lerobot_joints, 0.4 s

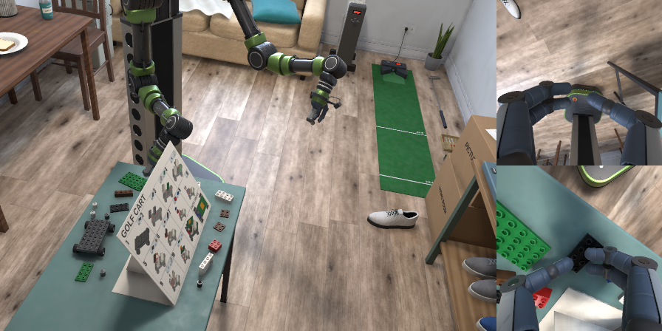R joints 20 -11 110 -40 -99 -92, 342 -390 17, 0 0 -100, 42 91 0, 15, tips 0 -17 129, 12 16 131, -12 16 131. L joints 0 33 78 41 -104 105, 655 154 170, 0 0 -100, 5 -100 0, 20, tips 0 19 129, 12 -18 131, -12 -18 131. Torso joints 622. Base. Camera 1269 -1211 1142, -42 64 -64, 78 62 10
{"right_j1.pos": 20.1, "right_j2.pos": -11.3, "right_j3.pos": 109.6, "right_j4.pos": -40.3, "right_j5.pos": -99.2, "right_j6.pos": -91.8, "right_grip.pos": 12, "right_thumb_x.pos": 0.0, "right_thumb_y.pos": -16.5, "right_thumb_z.pos": 129.4, "right_index_x.pos": 11.5, "right_index_y.pos": 15.7, "right_index_z.pos": 130.6, "right_middle_x.pos": -11.5, "right_middle_y.pos": 15.8, "right_middle_z.pos": 130.6, "left_j1.pos": 0.4, "left_j2.pos": 32.9, "left_j3.pos": 77.6, "left_j4.pos": 41.3, "left_j5.pos": -104.0, "left_j6.pos": 105.5, "left_grip.pos": 16, "left_thumb_x.pos": 0.0, "left_thumb_y.pos": 19.1, "left_thumb_z.pos": 129.2, "left_index_x.pos": 11.5, "left_index_y.pos": -18.1, "left_index_z.pos": 130.8, "left_middle_x.pos": -11.5, "left_middle_y.pos": -18.1, "left_middle_z.pos": 130.8, "t1.pos": 622.2, "forward.pos": 0.0, "left.pos": 0.0, "turn_left.pos": 0.0}

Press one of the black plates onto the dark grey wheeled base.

{"right_j1.pos": 20.1, "right_j2.pos": -11.4, "right_j3.pos": 108.0, "right_j4.pos": -40.1, "right_j5.pos": -97.8, "right_j6.pos": -90.7, "right_grip.pos": 12, "right_thumb_x.pos": 0.0, "right_thumb_y.pos": -16.6, "right_thumb_z.pos": 129.9, "right_index_x.pos": 11.5, "right_index_y.pos": 15.4, "right_index_z.pos": 130.7, "right_middle_x.pos": -11.5, "right_middle_y.pos": 15.4, "right_middle_z.pos": 130.7, "left_j1.pos": 0.3, "left_j2.pos": 33.0, "left_j3.pos": 77.6, "left_j4.pos": 41.3, "left_j5.pos": -104.0, "left_j6.pos": 105.4, "left_grip.pos": 16, "left_thumb_x.pos": 0.0, "left_thumb_y.pos": 19.3, "left_thumb_z.pos": 129.3, "left_index_x.pos": 11.5, "left_index_y.pos": -18.4, "left_index_z.pos": 131.0, "left_middle_x.pos": -11.5, "left_middle_y.pos": -18.4, "left_middle_z.pos": 131.0, "t1.pos": 622.1, "forward.pos": -0.1, "left.pos": 0.0, "turn_left.pos": 0.0}
